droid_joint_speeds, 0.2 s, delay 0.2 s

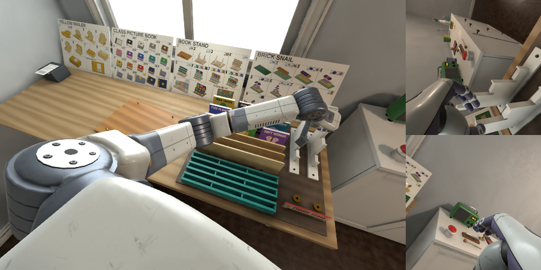R joints -28 64 30 130 36 -43 37, 501 -405 287, 53 0 -85, 85 0 53, 96, tips 15 -12 123, 21 106 124, 4 106 125, -13 107 122, -28 104 102. L joints 54 7 -52 77 30 -59 -32, 692 -51 190, 58 19 -79, -30 95 0, 28, tips 15 -26 124, 23 -69 125, 6 -68 125, -10 -40 66, -21 -39 60. Torso joints 717. Base. Head 37 52. Camera 110 44 661, 49 36 -79, 60 -80 0

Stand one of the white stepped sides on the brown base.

[0.00, 0.00, 0.00, 0.00, 0.00, 0.00, 0.00, 0.00, 0.000, 0.000, 0.000, 0.000, 0.000, 0.000, 0.000, 0.000, 0.000, 0.000, 0.000, 0.000, 0.000, 0.000, 0.000, -0.05, -0.02, -0.02, -0.08, -0.03, 0.10, -0.01, 0.71, 0.000, 0.000, 0.000, 0.000, 0.000, 0.000, 0.000, 0.000, 0.000, 0.000, 0.000, 0.000, 0.000, 0.000, 0.000, 0.000, 0.000, 0.000, 0.00, 0.00, 0.00]
